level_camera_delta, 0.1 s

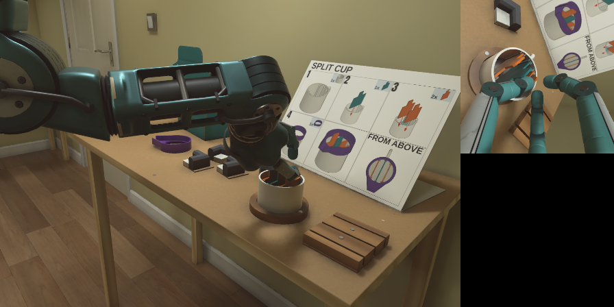R 112 230 581, 57 58 58, 82 -42 -39, 15, tips 0 -14 152, 16 10 152, -13 7 153. Base. Camera 341, 1 34 94, 100 -2 0

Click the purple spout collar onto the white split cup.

R494490500493484492501t500499500i497498500m499501500
